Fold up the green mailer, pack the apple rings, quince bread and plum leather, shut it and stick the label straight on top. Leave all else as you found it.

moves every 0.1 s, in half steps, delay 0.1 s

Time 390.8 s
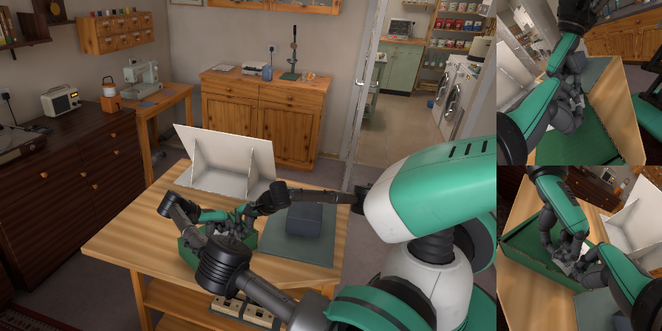C529 R501675452490599494433498574000t516544623i524548624m507547623r490543556l478542550e600651467 L488675444534593490421523443000t517461606i519450608m506455563r490457556l478458551e492623368

Lt503483489
hold
L500504503
hold
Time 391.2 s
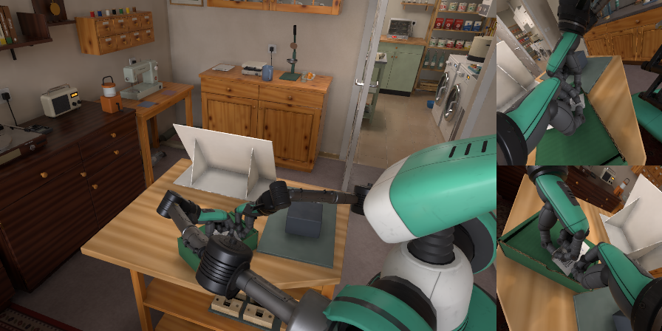C529 R501675452490599494433498574000t516544623i524548624m507547623r490543556l478542550e600651467 L488675444534593490421523443000t517461606i519450608m506455563r490457556l478458551e492624369

hold
R501520501
hold
R501522501 L499502501
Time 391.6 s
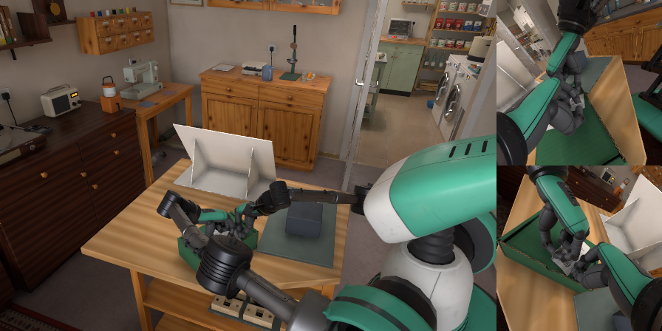C529 R501675452490599494433498574000t516544623i524548624m507547623r490543556l478542550e600651467 L488675444534593490421523443000t517461606i519450608m506455563r490457556l478458551e492624369

R501524501 L499500501
L499500501
L499500501
L499500501
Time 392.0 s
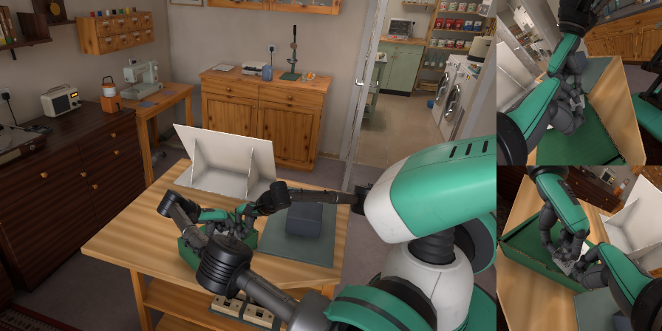C529 R501675452490599494433498574000t516544623i524548624m507547623r490543556l478542550e600651467 L488675444534593490421523443000t517461606i519450608m506455563r490457556l478458551e492623369

L499500501
L499500501
L499500501
hold
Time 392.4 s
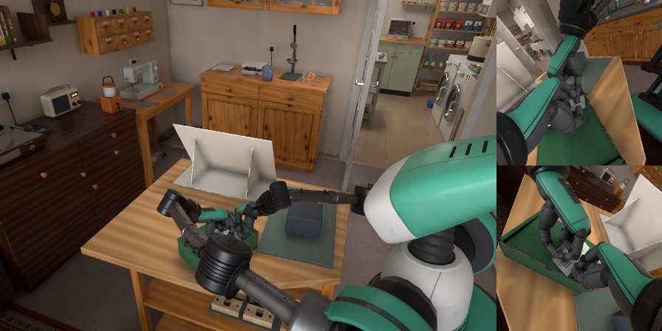C529 R501675452490599494433498574000t516544623i524548624m507547623r490543556l478542550e600651467 L488674444534593490421523443000t517461606i519450608m506455563r490457556l478458551e492623368

L497502503
hold
hold
R501520501
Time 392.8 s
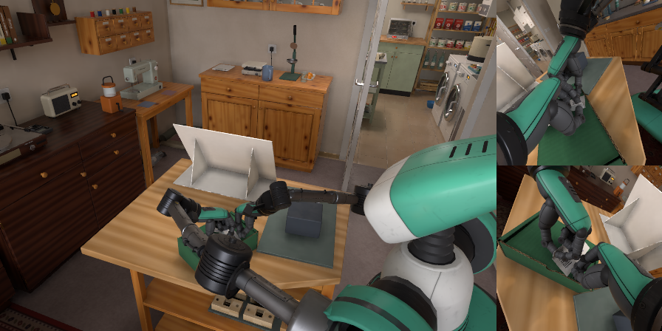C529 R501675452490599494433498574000t516544623i524548624m507547623r490543556l478542550e600651467 L488674444534593490421523443000t517461606i519450608m506455563r490457556l478458551e492622368

R501514501
R503500503498500496500
R506486505 L499502501
R509474514504490501500
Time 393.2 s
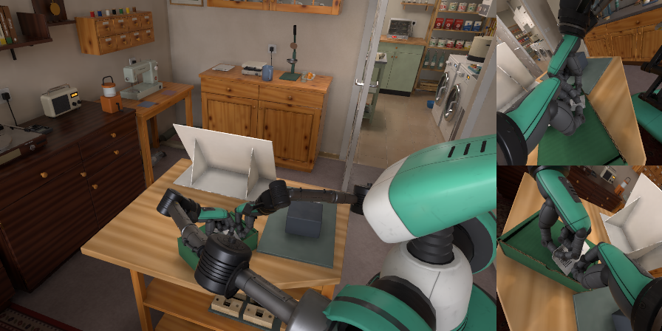C529 R502674452492599493433500574000t516544623i524548625m507547623r490543556l478542550e600651467 L488674444535593490421523443000t517461606i519450608m506455563r490457556l478458551e492623368

R511470521507478507500m497489493
R512476525509470508500 Lt504483490i504518484
R509482528510466510500
R505488530510464510500 L500504500500498500500
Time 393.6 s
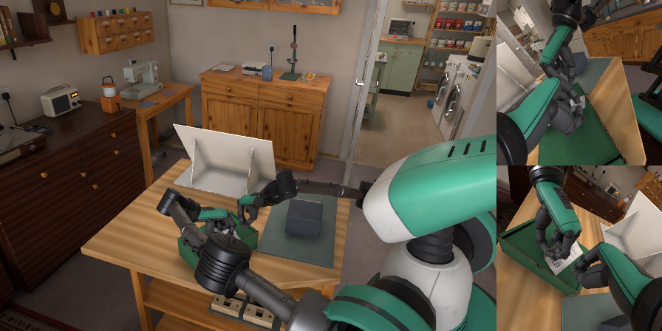C529 R504668458488599498420492560000t515545623i524548625m506547623r490543556l478542550e607648470 L488674444534593490421523443000t517461606i519450608m506455563r490457556l478458551e492622368

R498490528510464510500 L500504500501496501500
R492494526509466511500t503524487i496488494m498490494r500501499e531488510 L499504499504492504500
R487498523507464512500t502516492i498492496m498495497r500501498l500501498 L501502499507490507500e472480454
R481500523506464511500t501507496i499496499m498499500 L501502499510488507500
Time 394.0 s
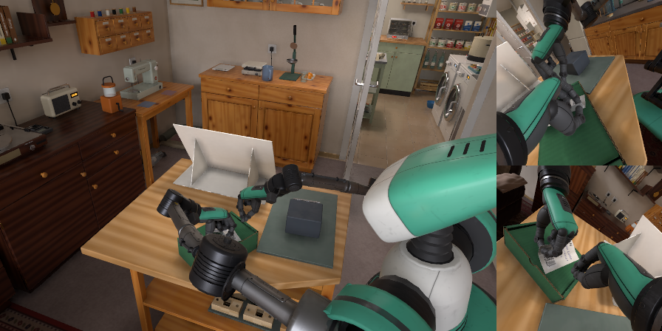C529 R502666463481598501409482537000t515544623i524549625m506548623r490544555l478542550e614647472 L488674444532594494423523440000t517461606i519450608m506455563r490457556l478458551e488620363

R477502522506464511500t500499499i500501500m499503501r499501498 L503502500512488508500
R474504519505464513500t500497500i500501501m500503502r499500501l500499502 L500504500510488510500
R474504519506464514500r500499503l501499503 L501504499509488508500
R471502519506464514500r500498505l501498504 L503502500510486507500
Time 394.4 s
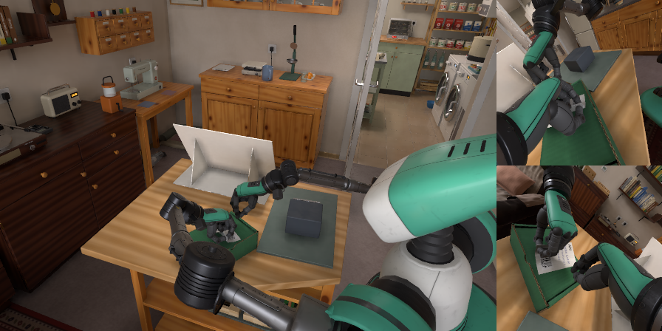C529 R496666467474596499404474511000t515542622i525550626m505550625r490543555l478542550e615647472 L488674444527596503427522435000t517461606i519450608m506455563r490457556l478458551e483616355

R469504518506466514500l501499503 L503504500510486507500
R464506512505466513500t501512495i498494497m500494497r500499503l501499503 L501502499509488508500
R461510504503468511500t503523489i496488494m500489493r500500501l501500501 L501504499509488508500
R459512497502474510500t504525488i496488494m500488493r500501498l500501498 L501504501510488507500
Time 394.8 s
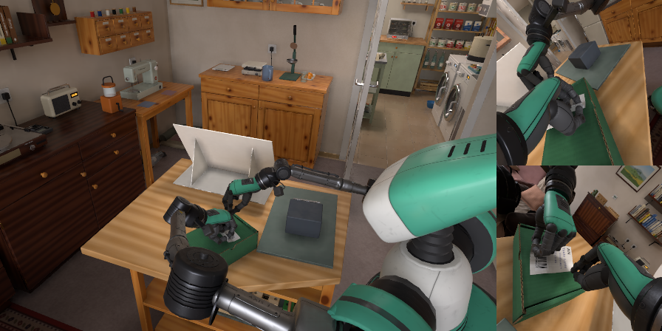C529 R490667470467594495406467490000t515544622i525549625m504549624r490542559l479540554e611648471 L488675445521597511431523431000t517461606i519450608m506455563r490457556l478458551e481614349

R464514491502482507500t502514494i497494497m501494497 L503504500509488505500
R473512491500488503500t500498501i498500500m501501501r500501497 L501502499506492505500
R484508493500494503500t498489504i499504502m500506503r500501498l500501498 L501502499504494504500
Rt499488504i500503502m501506503l500500499
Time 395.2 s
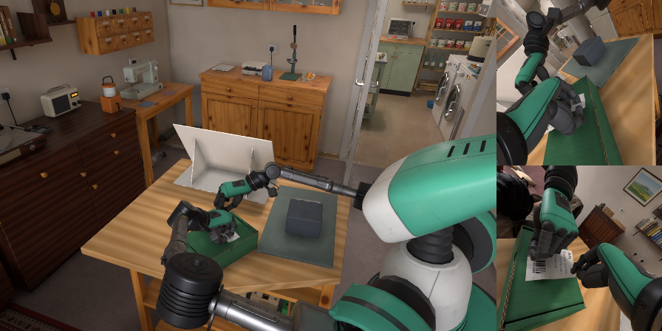C529 R483669468464593491410463478000t516553618i525548624m505544622r490543557l478542552e603650468 L488675445516597517436524427000t517461606i519450608m506455563r490457556l478458551e480612344

Rt498489503r500499501l501499501
R500502500500500500500t498489503i501501500m500505503r500499503l501499503
Rt497489503r500499503l501499503
Rr500499502
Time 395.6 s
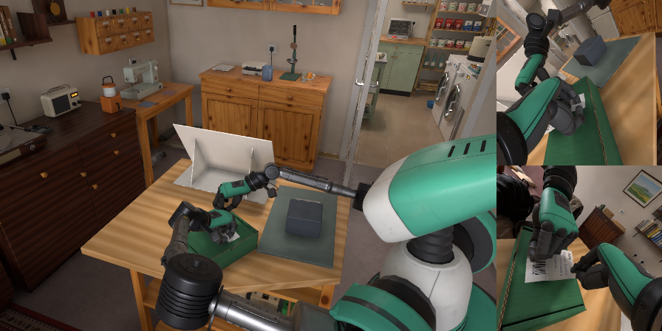C529 R483669468464593491410462478000t516551618i525549625m505544622r490542558l479541553e603650468 L488675445516597518436524427000t517461607i519450608m506455563r490457556l478458551e480612343

Rt497490503i501503501r500499501
Rt496490502i502504501l500500501 L500502500
Rm499507504r500500501
L501500499
Rt496490502i502504501
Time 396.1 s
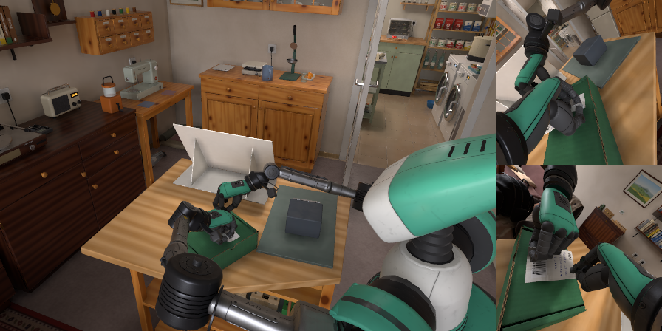C529 R483669468464593491410462478000t516549617i526548625m505544622r490541560l478540554e603650468 L488675445516597518436524427000t517461607i519450608m506455563r490457556l478458551e480612343

Rt495490502
Ri503505501
Rt495490503
R500502500500498500500
R499502499499492501500 L501504499499502499500
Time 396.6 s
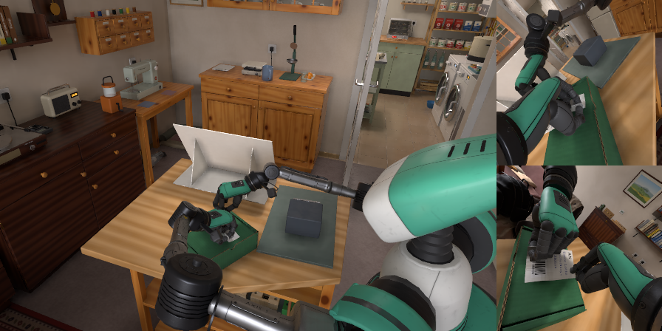C529 R483669468464593491410463478000t515548616i526548625m505543622r490542560l478540555e603650468 L488675445516597518436524427000t517461607i519450608m506455563r490457556l478458551e480612343

R494502495497484506500 L501504499497504497500
R493502490496476507500m499508505 L504506498497506497500
R491500489496470510500 L504508498496506496500
R490500488495464511500 L504508498494508495500
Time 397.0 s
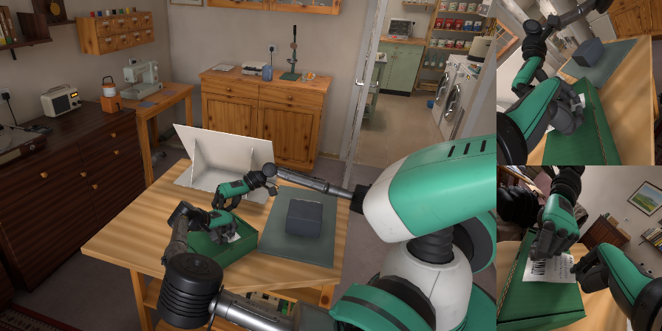C529 R481669467462591485415459467000t515548616i526548625m504544623r490542560l478540555e600651466 L489675445518597516435524428000t517461607i519450608m506455563r490457556l478458551e480612344

R487504485493464513500 L504506498496506496500
R485508483493466513500 L503506500497504497500
R488512483493476510500
R491516486496488507500
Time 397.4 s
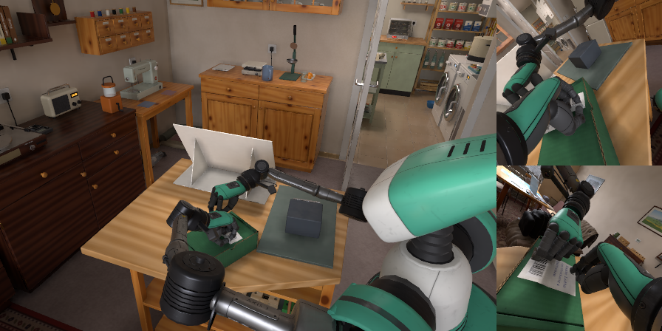C529 R479669463459587471429450450000t515547617i527548625m504546624r490542560l478540555e591652462 L490676444521597512433524430000t517461607i519450608m506455563r490457556l478458551e480614346

R494518492
R497518494499500501500
R500514497m500503501 Lt505483490
R499510499t500504499i500501500m500498498
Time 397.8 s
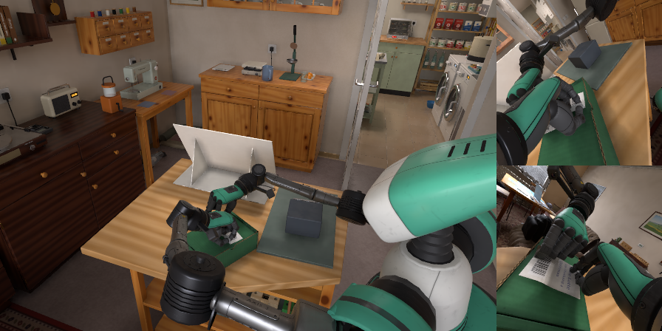C529 R477672461458585468432447449000t511540619i527549625m504551627r490542560l478540555e588653459 L490676444521597512433524430000t517461607i519450608m506455563r490457556l478458551e480614347

Rt503518494i498495498m500491494
R500504500t505528488i496489495m500486491r500500498l500500499
Rt504522491i497493497m501488493r500501497l501501498
Rt502512495i499500500m500491495
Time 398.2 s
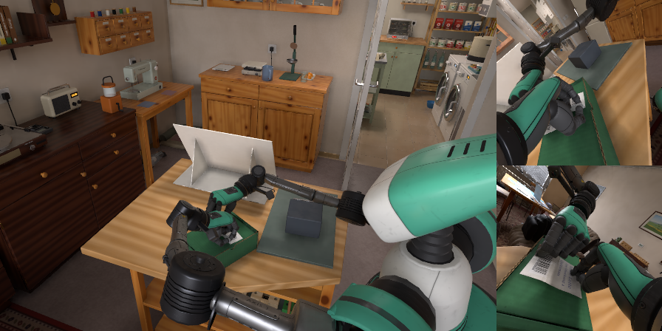C529 R477673461458585468432447449000t513546619i524543623m506551625r490542559l478540554e588653459 L490676444521597512433524430000t517461607i520450608m506455563r490457556l478458551e480614347

Rt500503498i501504501m495495497r500501497l500501498
Rt499495501i502507502m497499499l500500498
Rt500494501i502507502m502500500l500500498 L500504500
R500504500r500500501l500500501
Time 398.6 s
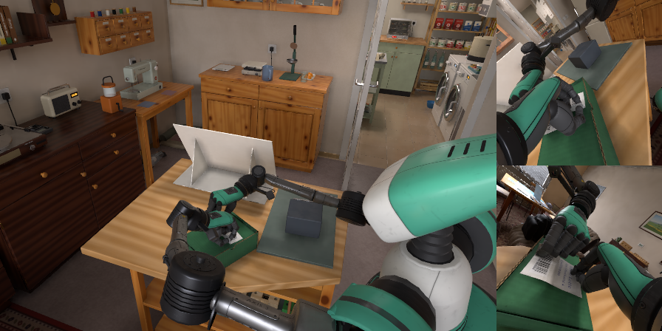C529 R477673461458585468432447449000t512545619i524545624m504551626r490543556l478541551e588653459 L490676444521597512433524430000t517461607i520450608m506455563r490457556l478458551e480614347

R500508500t500496502r500499503l500499502 L501504499
R500510500l501499503 L501504499
R500512500r500499502
R501512499t501502500i501501500m501497498r500499502l501500502
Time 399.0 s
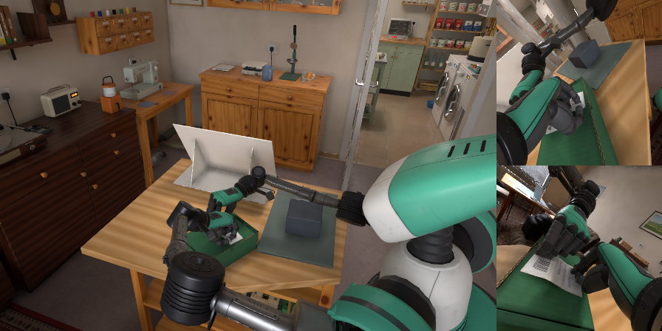C529 R477674462458585468432447449000t512543620i524547625m504551626r490542559l479540553e588654459 L490677444521597512433524430000t517461607i520450608m506455563r490457556l478458551e480614347

R501514499t502502501i500498500r500499502
R500516500r500500502l500499502
R499516499i499498499
Rt502500501
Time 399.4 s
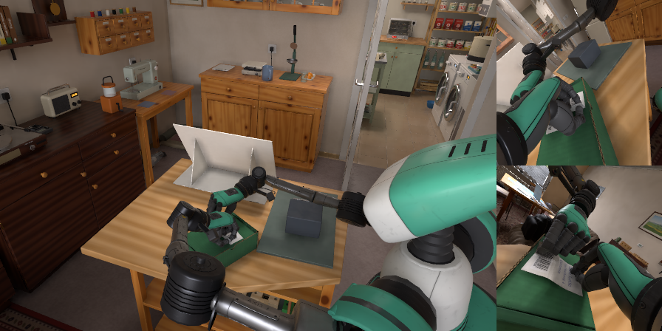C529 R477674462457585468432447449000t513546620i525547624m505552625r491541561l479540556e588654459 L490677444521597512433524430000t517461607i520450608m506455563r490457556l478458551e480614347

Rr499500501
Rt502500501
Ri498497499
Rt502501502m501495498
Lt503491495i502510492
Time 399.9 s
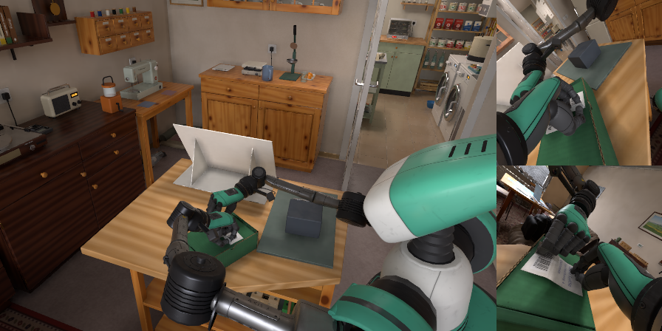C529 R477674462457585468432447449000t514546621i525547625m505552625r490541562l479539556e588654459 L490677444521597512433524430000t517461607i520450608m506455563r490457556l478458551e480614347

R500516497 Lt500499500i500501500
Lt500501500i500499500
Lt500502500i500498501
Lt500503500i500498501
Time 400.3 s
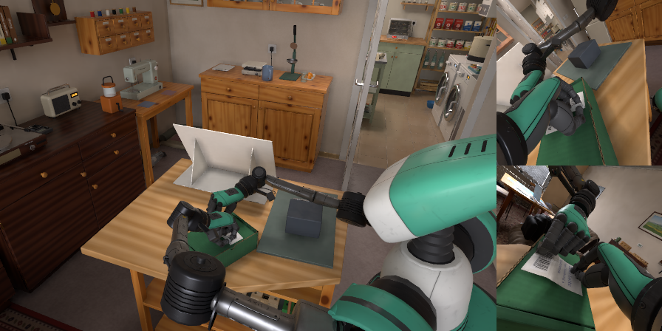C529 R478674462457585468432447449000t514548622i525548625m507554626r490541562l479539556e588654459 L490677444521597512432524430000t517462607i519449609m506455563r490457556l478458551e480614347

Lt500503500i499497500
Lt501509500i499489499m500501504r500502504l501502502
Lt500516499i498485499m500501507r500501503l501502503
Lt500521499i498483499r500502507l501502506
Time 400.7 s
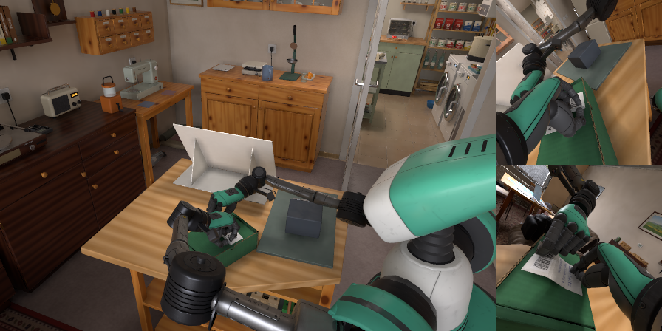C529 R478674462457585468432447449000t514548622i525548625m507554626r490541562l479539556e588654459 L490677444521597512433524430005t517468607i518441609m506456565r490458558l478459552e480614347

Lt499522499i498485499m500500506
Lm500500504r500500504l500501503
Lm500500503r500500502l500500502
Lt502505498m500500502r500500502l500500502
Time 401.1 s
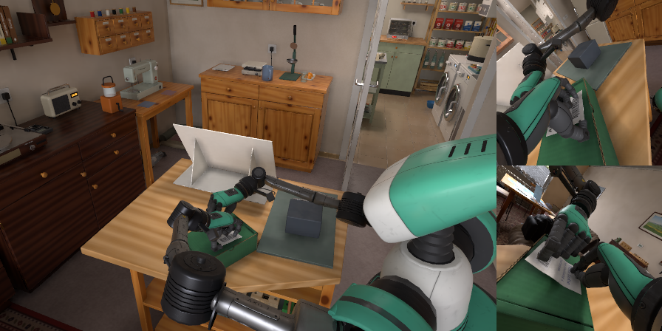C529 R477674461457585468432447449000t515548622i525549625m507554627r490541562l479539556e588654458 L490677444521597512432524430033t514489608i516425608m506456572r490459563l479461557e480614347

Lt502503498
Lt503502498
Lt503501498
Lt502500498
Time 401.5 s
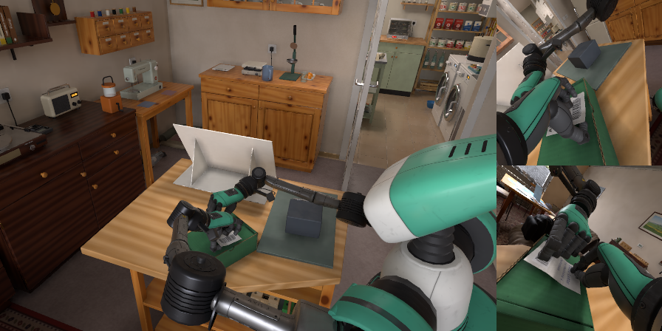C529 R477674461457585468432447449000t515548622i525549625m507554627r490541562l479539556e588654458 L490676444521597512432523430035t516490608i516423607m506457574r490459565l479461559e480614347

L497502500t501499498r500501501
L497500500t501499498
L497498500t500498499
Lt499496499
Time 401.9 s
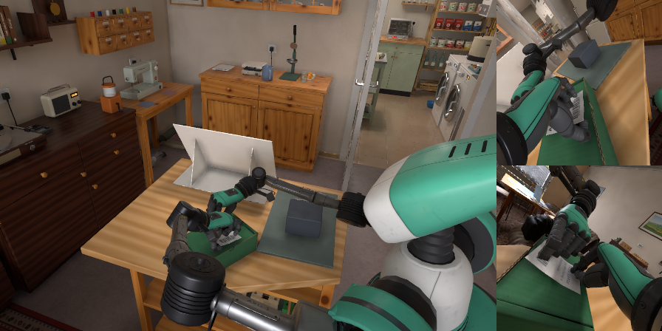C529 R477674461457585468432447449000t515548622i525549625m507554627r490541562l479539556e588654458 L489676444521597512432524430033t517488608i516423607m506456574r490460566l479461559e480614346

L497500500t499495499
L497500500
L496498499
hold
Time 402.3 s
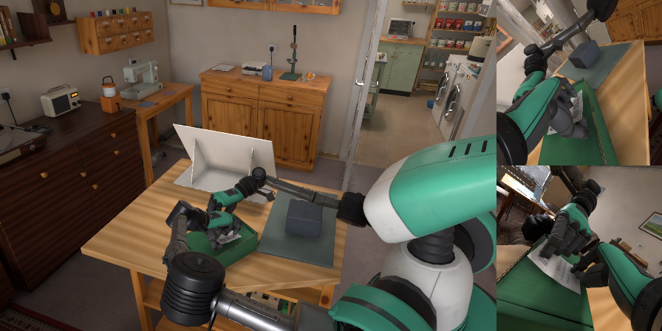C529 R477674461457585468432447449000t515548622i525549625m507554627r490541562l479539556e588654458 L489676444521597512433524430028t516483607i516423607m506456574r490460566l479461559e480614346

L497500500
L497500500
L497498500
L496498499
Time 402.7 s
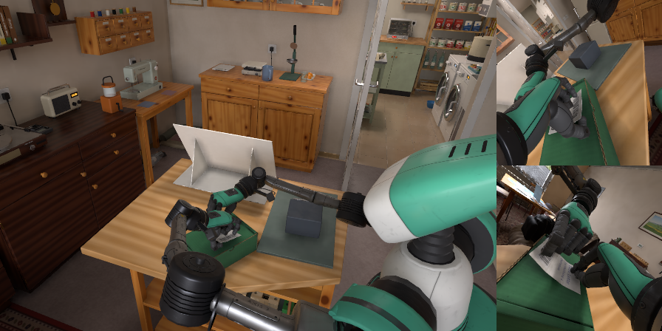C529 R477674461457585468432447449000t515548622i525549625m507554627r490541562l479539556e588654458 L489675443521597512432524430028t516483607i516423607m506456574r490460566l479461559e480613346

L494498497
L488492492
L483484486
L477470478
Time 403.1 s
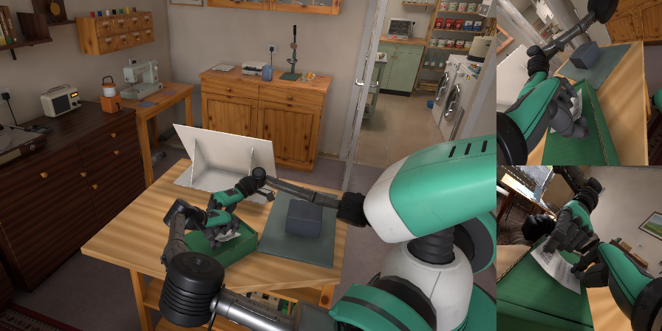C529 R477674461457585468432447449000t515548622i525549625m507554627r490541562l479539556e588654458 L488673442521597512432524430028t516483607i516423607m506456574r490460566l479461559e480613345

L472456471
L466448460501498499500
L462446450504494498500e494468442
L454448441507488498500
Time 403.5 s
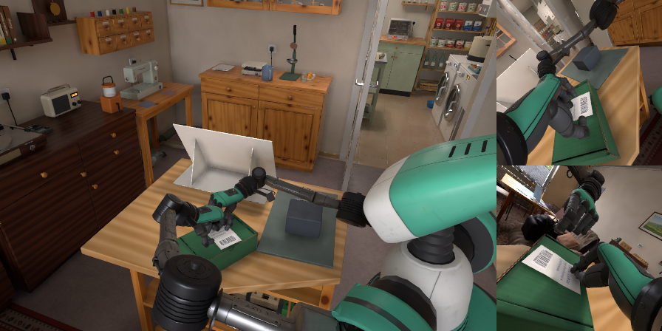C529 R477674461457585468432447449000t515548622i525549625m507554627r490541562l479539556e588654458 L482665436521597513433524430028t516483607i516423607m506456574r490460566l479461559e479609339

L448450432507482498500
L444454425508480497500
L444456425511478497500
L445458427510478498500
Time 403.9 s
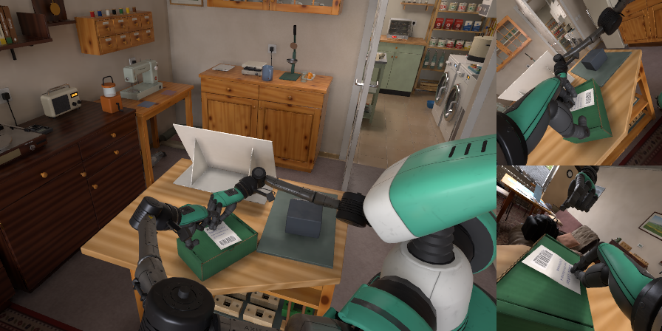C529 R477674461457585468432447449000t515548622i525549625m507554627r490541562l479539556e588654459 L472654423520596521442529424028t516483607i516423607m506456574r490460566l479461559e478605321

L447458431508480497500
L456464442508484497500
L468476459506488497500
L481488477503494500500
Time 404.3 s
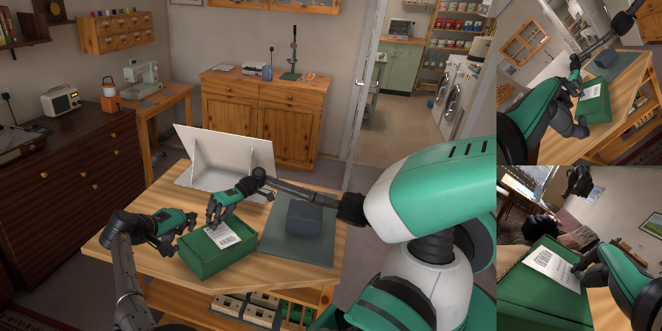C529 R477674461457585468432447449000t515548622i525549625m507554627r490541562l479539556e588654459 L462645409518593531454536419028t516483607i516423607m506456574r490460566l479461559e480607304

L491498492500498500500
hold
hold
hold
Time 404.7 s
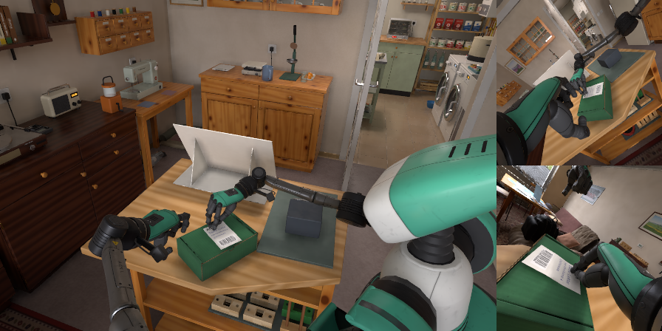C529 R477674461457585468432447449000t515548622i525549625m507554627r490541562l479539556e588654459 L460643405518593533456537418028t516483607i516423607m506456574r490460566l479461559e481607301

hold
L499504504
hold
hold
hold
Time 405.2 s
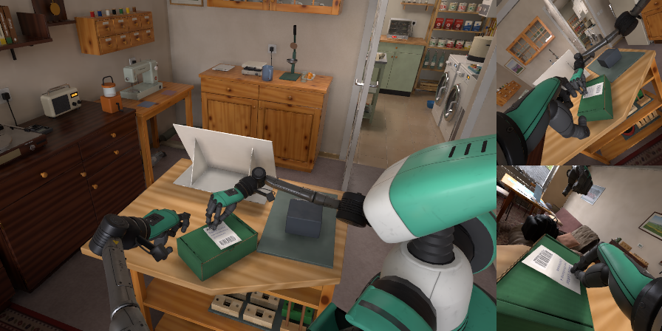C529 R477674461457585468432447449000t515548622i525549625m507554627r490541562l479539556e588654459 L460643406518593533456537418028t516483607i516423607m506456574r490460566l479461559e481607302

L505510510499504501500
L513518521497508503500
L527532539493516504500e493486543
L538544553492522506500e491484563
Re502496504 L547552564490526507500
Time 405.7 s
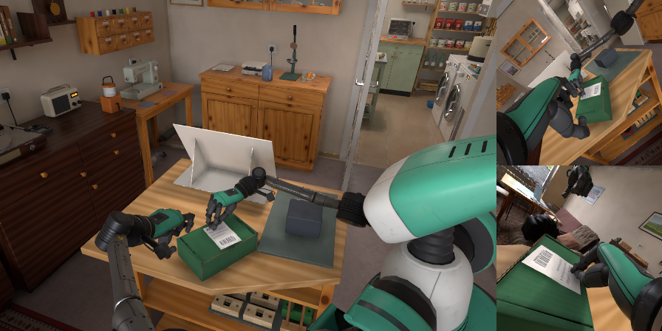C529 R477674461457585468432447449000t515548622i525549625m507554627r490541562l479539556e588654458 L462646410518594530451535420028t516483607i516423607m506456574r490460566l479461559e480606306

L550556566489528509500
L550554569490530510500
L552556568492530509500
L550554566492528509500
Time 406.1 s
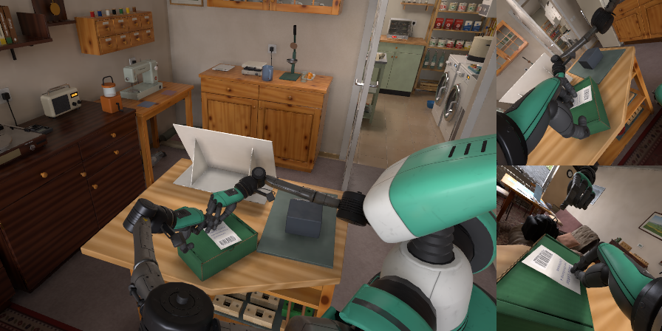C529 R477674461457585468432447449000t515548622i525549625m507554627r490541562l479539556e588654459 L472656422517597519434525430028t516483607i516423607m506456574r490460566l479461559e478605324

L547554561492524509500
L541552552492518509500
L534548543493510507500
L527544533496504507500
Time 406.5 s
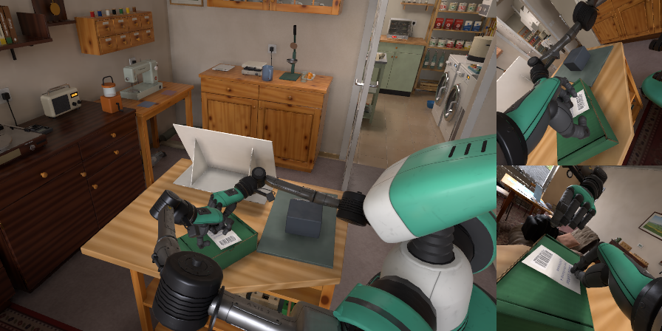C529 R477674461457585468432447449000t515548622i525549625m507554627r490541562l479539556e588654459 L482667435514599510421517441028t516483607i516423607m506456574r490460566l479461559e480608342

L521542525497502506500
L515536517
L507528510499500501500
L503520506
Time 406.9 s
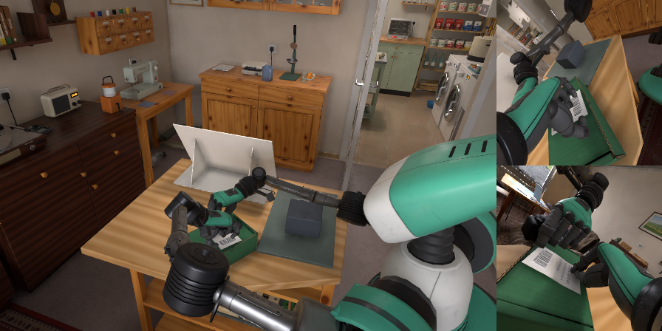C529 R477674461457585468432447449000t515548622i525549625m507554627r490541562l479539556e588654459 L487675440510599507419512443028t516483607i516423607m506456574r490460566l479461559e482611348

L502516504
L500512503
L499508501
hold
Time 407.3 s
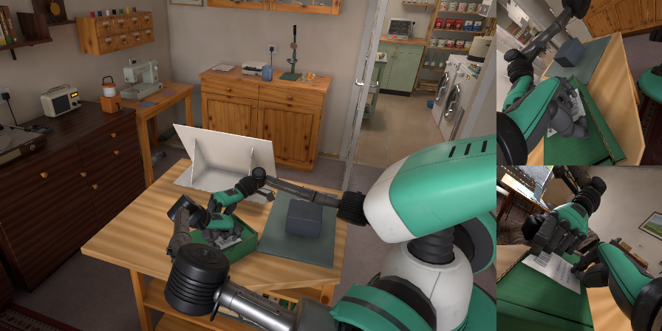C529 R477674461457585468432447449000t515548622i525549625m507554627r490541562l479539556e588654459 L488678441510599507419512443028t516483607i516423607m506456574r490460566l479461559e482612350

hold
hold
L500504503
L502504504
L503506503
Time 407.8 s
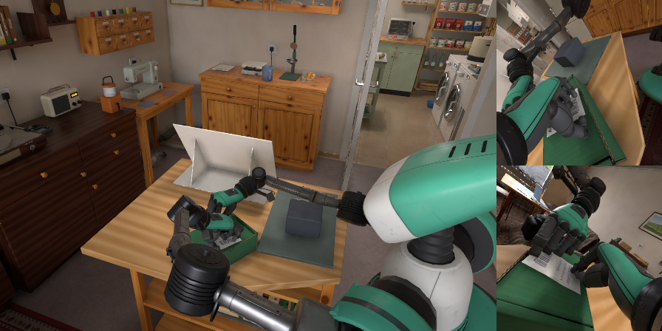C529 R477674461457585468432447449000t515548622i525549625m507554627r490541562l479539556e588654459 L488678441510599507419512443028t516483607i516423607m506456574r490460566l479461559e482612350

L503504503
L503504503
L503504506
L503504506
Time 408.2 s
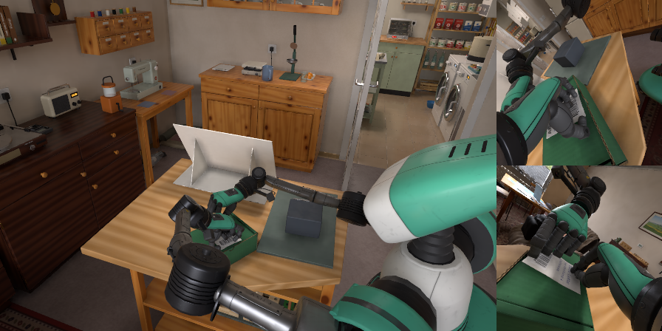C529 R477674461457585468432447449000t515548622i525549625m507554627r490541562l479539556e588654459 L488678441510599507419512442028t516483607i516423607m506456574r490460566l479461559e482612350

L504504504
L506504505t500499499
hold
Lt500498499
hold
